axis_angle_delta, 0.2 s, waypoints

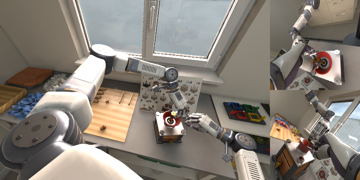R 550 66 183, 1 72 -70, 0 70 72, 2, tips 15 38 124, 21 55 126, 4 55 126, -12 56 122, -27 58 109. L 531 152 216, 0 1 -100, 20 98 1, 18, tips 15 -30 124, 23 -63 125, 6 -64 125, -10 -43 56, -22 -42 51. Base. Camera 110 56 753, 53 49 -69, 68 -74 0

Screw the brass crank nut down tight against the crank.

right position: 0.1 0.0 -0.1; gripper: 0.2; thumb: 0.0 0.0 0.0; index: 0.0 0.0 0.0; middle: 0.0 0.0 0.0; ring: 0.0 0.1 0.0; little: 0.0 0.0 0.0
left position: 0.1 -0.1 0.0; rotation: -0.01 0.00 -1.00 54.9; gripper: 0.3; thumb: 0.0 -1.3 -0.4; index: -0.1 0.8 -0.2; middle: 0.0 0.7 -0.3; ring: 0.0 0.0 0.0; little: 0.1 0.1 0.1
base: 0.0 0.0 0.0
